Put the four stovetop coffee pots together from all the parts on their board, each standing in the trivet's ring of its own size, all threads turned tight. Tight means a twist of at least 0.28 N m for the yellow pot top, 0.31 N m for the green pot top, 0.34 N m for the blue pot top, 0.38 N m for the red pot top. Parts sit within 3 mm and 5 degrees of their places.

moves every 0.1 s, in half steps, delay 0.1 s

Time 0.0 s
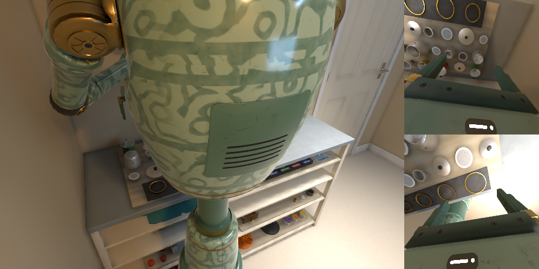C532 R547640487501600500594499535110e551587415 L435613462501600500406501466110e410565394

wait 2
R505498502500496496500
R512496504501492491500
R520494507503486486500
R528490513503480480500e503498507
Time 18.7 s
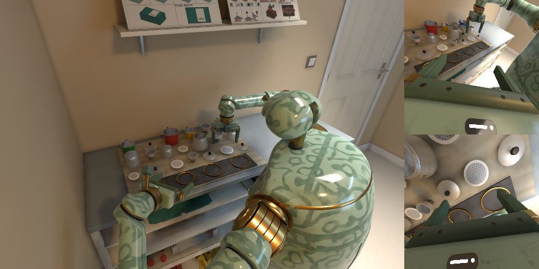C532 R531671497500600500599500512110e603615509 L480638393540531586591500458110e480634278

R465484522500500500486
R441484535
R425492546500500500490
R417498551
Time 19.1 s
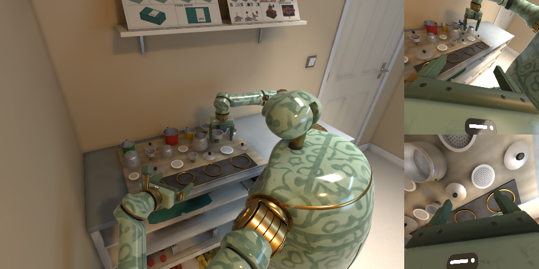C532 R526669500500600500599500512096e596613509 L480638393540531586591500458110e480634278

R413502552
R417508551
R422514549
R440516538
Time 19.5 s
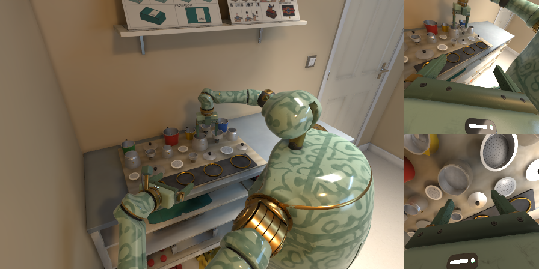C532 R508669511501600499599499512086e577613504 L480638393540531586591500458110e480634278

R459516526
R480512514
R493506505
hold
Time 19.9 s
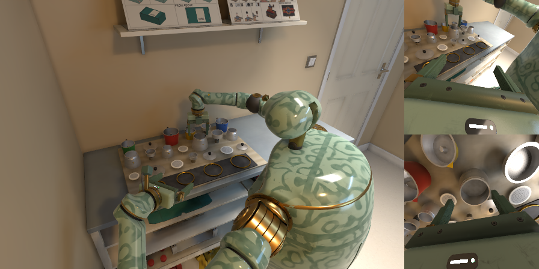C532 R496672519501600499599499512086e565615498 L479638393540531586591500458110e480634278

hold
R510502505
R518504508503500501500
R515510507
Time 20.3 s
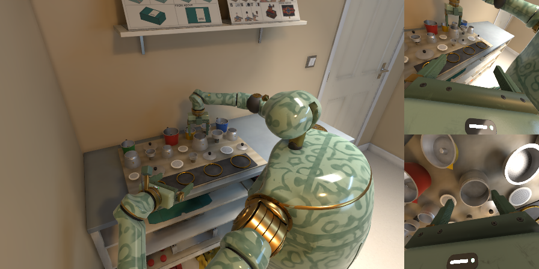C532 R497673519500600500599500512086e565615499 L479638393540531586591500458110e480634278

R505514502
R500516500
R499514498
R502508499
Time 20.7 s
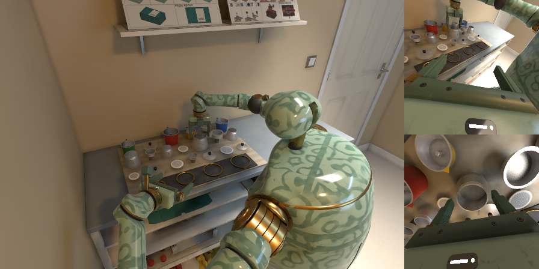C532 R498676520500600501599500512086e568616500 L479638393540531586591500458110e480634278

R502502499
hold
R500500500500500500460
R500500500500500500460
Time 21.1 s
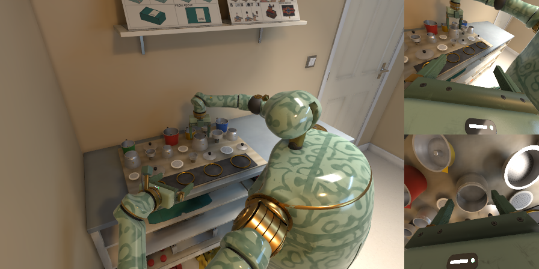C532 R498677520500600501599500512084e568617500 L480638393540531586591500458110e480634278

R500500500500500500460
R500500500500500500490
R502500499500500500490
R502500499500500500490
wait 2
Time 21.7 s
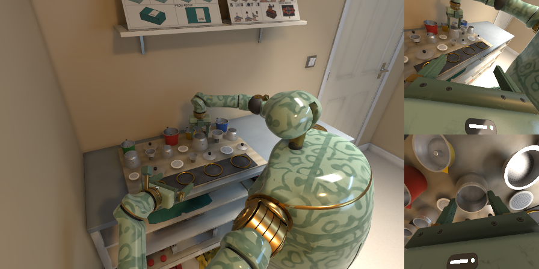C532 R498677520500600501599500512071e568617500 L480638393540531586591500458110e480634278

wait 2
R510480492
R521462483
R542450471
R560450460
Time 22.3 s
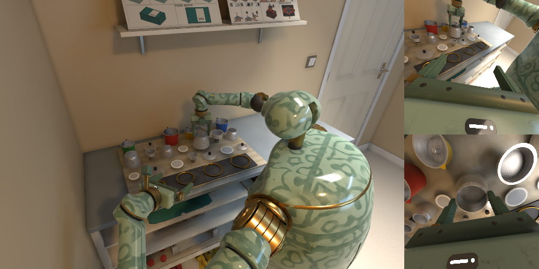C532 R501672518500600501599500512071e571615501 L479638393540531586591500458110e480634278

R571456451
R577462445
R581470443
R583476443
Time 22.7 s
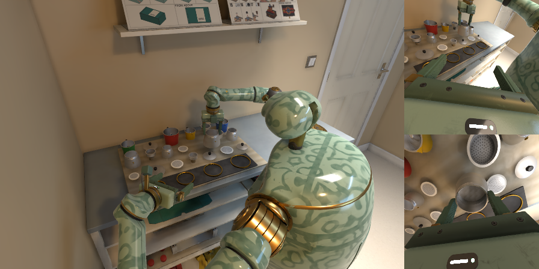C532 R516663507499600501599501512071e587610507 L479638393540531586591500458110e480634278

R583482443
R583488443
R582498441
R580508441
